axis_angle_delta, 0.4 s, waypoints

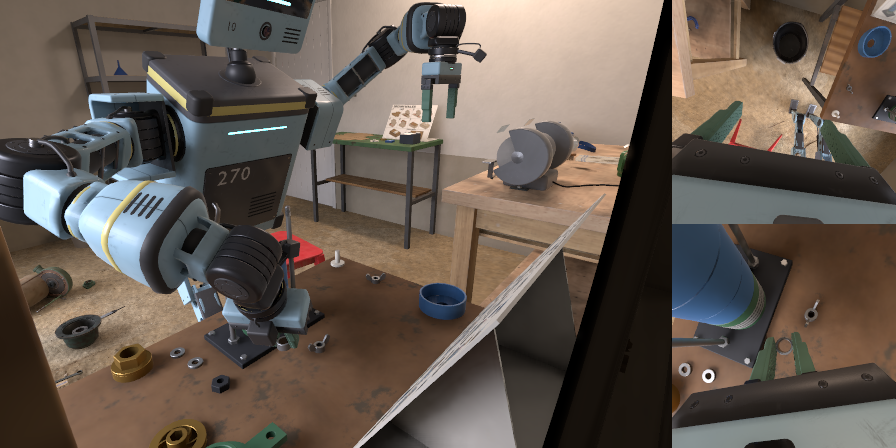R 524 -250 47, -26 42 -87, 84 54 1, 22. L 455 335 349, 0 0 -100, 0 -100 0, 110. Base. Camera 935 -555 422, -65 68 -34, 73 68 -2

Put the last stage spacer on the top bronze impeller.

right position: -2.7 0.9 12.5; rotation: -0.01 0.00 1.00 20.8; gripper: 1.2
left position: 0.0 0.0 0.1; rotation: -0.26 -0.97 -0.03 0.1
base: 0.0 0.0 0.0
